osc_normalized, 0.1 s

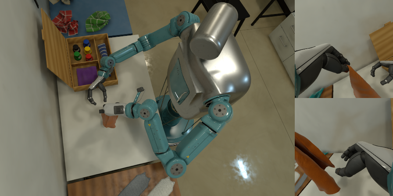R 560 -17 169, -11 90 -41, 99 12 -1, 41, tips 15 19 125, 21 75 125, 4 75 126. L 533 96 362, 32 -34 -88, -94 0 -34, 0, tips 14 -38 125, 23 -47 125, 5 -49 126. Base. Camera 531 404 1275, -20 -33 -92, -96 23 12

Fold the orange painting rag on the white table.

[0.022, 0.031, -0.012, 0.045, 0.009, 0.016, 0.15, 0.000, 0.000, 0.000, 0.000, 0.000, 0.000, 0.000, 0.000, 0.000, 0.000, 0.000, 0.000, 0.000, 0.000, 0.000, 1.00, 0.000, 0.000, 0.000, 0.000, 0.000, 0.000, 0.000, 0.000, 0.000, 0.000, 0.000, 0.000]
